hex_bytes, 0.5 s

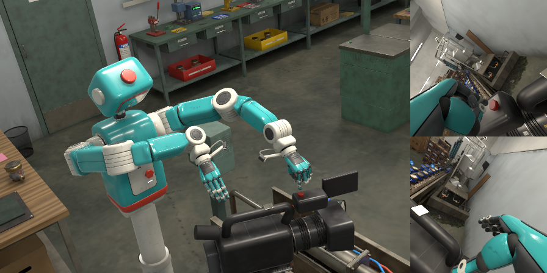R -50 700 974, 30 94 -15, 18 -21 -96, 63, tips 10 -8 81, 14 70 82, 2 70 82, -8 70 80, -18 67 69. L 156 726 993, 9 98 -19, -44 21 88, 0, tips 14 -29 53, 11 -32 82, 4 -29 49, -7 -27 44, -15 -26 39. Camera 2224, -7 48 88, 99 14 0

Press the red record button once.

8087FE8018008008000008008008008008008008008008008008008008008008007ED80D87D7FD8077FFFFF800800800800800800800800800800800800800800800
